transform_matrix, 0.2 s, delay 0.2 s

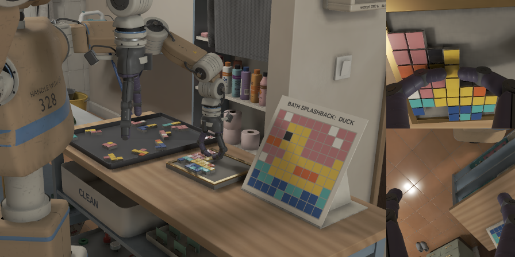R 336 -269 358, 0 0 -100, 0 100 0, 126, tips 0 -74 146, 0 74 147. L 481 380 28, 1 -2 -100, 70 -71 3, 13, tips 0 17 131, 0 -13 131. Base. Camera 510 -1300 688, -5 95 -32, 100 6 1
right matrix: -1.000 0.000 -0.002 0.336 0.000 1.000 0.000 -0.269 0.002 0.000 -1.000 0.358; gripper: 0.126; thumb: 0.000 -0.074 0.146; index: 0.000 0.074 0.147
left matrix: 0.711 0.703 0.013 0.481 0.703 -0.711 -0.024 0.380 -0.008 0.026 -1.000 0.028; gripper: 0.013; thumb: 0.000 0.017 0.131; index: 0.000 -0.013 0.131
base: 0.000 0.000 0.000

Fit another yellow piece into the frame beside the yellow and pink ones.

right matrix: -1.000 0.000 -0.003 0.336 0.000 1.000 0.000 -0.269 0.003 0.000 -1.000 0.358
left matrix: 0.711 0.703 0.012 0.481 0.703 -0.710 -0.024 0.380 -0.008 0.026 -1.000 0.028; gripper: 0.018; thumb: 0.000 0.021 0.131; index: 0.000 -0.016 0.131
